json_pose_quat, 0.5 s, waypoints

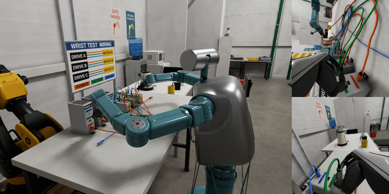R 712 -336 124, 76 0 -65, 0 -100 0, 4, tips 18 33 106, 19 59 108, 6 45 63. L 687 263 113, 65 0 -76, 0 100 0, 4, tips 18 -33 106, 20 -59 108, 6 -45 63. Base. Camera 29 1038 530, 39 -87 -30, -92 -40 -2
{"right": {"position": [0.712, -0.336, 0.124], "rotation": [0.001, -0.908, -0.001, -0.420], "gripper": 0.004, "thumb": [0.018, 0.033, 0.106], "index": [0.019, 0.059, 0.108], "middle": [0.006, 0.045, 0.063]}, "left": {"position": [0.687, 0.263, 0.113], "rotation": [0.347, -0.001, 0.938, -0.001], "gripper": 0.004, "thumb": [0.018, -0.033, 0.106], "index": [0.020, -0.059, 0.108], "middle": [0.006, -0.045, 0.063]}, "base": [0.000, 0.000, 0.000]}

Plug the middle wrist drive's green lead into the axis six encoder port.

{"right": {"position": [0.722, -0.335, 0.120], "rotation": [-0.001, -0.911, 0.000, -0.413], "gripper": 0.000, "thumb": [0.018, 0.040, 0.102], "index": [0.020, 0.050, 0.103]}, "left": {"position": [0.690, 0.264, 0.102], "rotation": [0.358, -0.003, 0.934, -0.005], "gripper": 0.000, "thumb": [0.018, -0.040, 0.103], "index": [0.021, -0.050, 0.102], "middle": [0.007, -0.045, 0.063]}}
